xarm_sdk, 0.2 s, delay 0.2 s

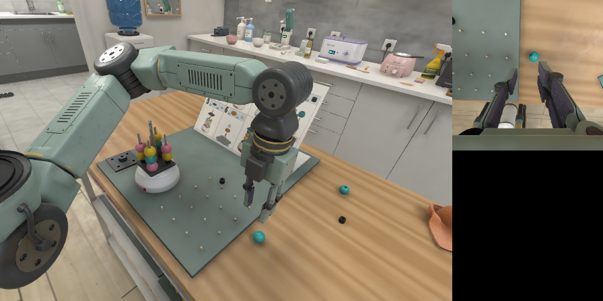R 551 -238 118, 0 0 -100, -10 -100 0, 35. Base. Camera 241 -349 470, 69 44 -57, 57 -82 6
arm.set_servo_cartesian([551.5, -237.9, 118.2, -179.8, 0.2, -5.6])
arm.set_gripper_position(249)
base.move(0.0, 0.0, 0.0)

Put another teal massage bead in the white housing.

arm.set_servo_cartesian([552.5, -253.5, 80.8, -179.8, 0.1, 10.7])
base.move(-0.1, 0.1, 0.0)
